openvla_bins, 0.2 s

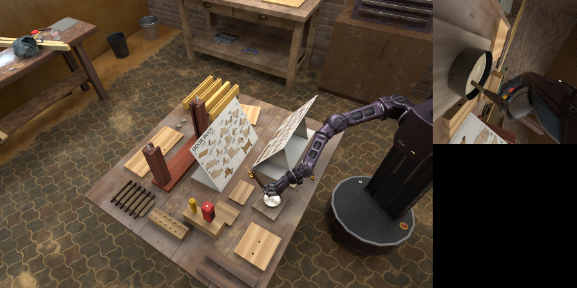R 230 210 1281, -83 9 55, -35 69 -64, 8, tips 10 30 103, 21 50 104, 1 51 104, -8 34 48, -16 30 49. Base. Camera 1232, -8 -64 -77

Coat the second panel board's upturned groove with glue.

127 140 118 128 128 128 0 128 128 128 128 128 128 128 128 128 128 128 128 128 128 128 128 128 128
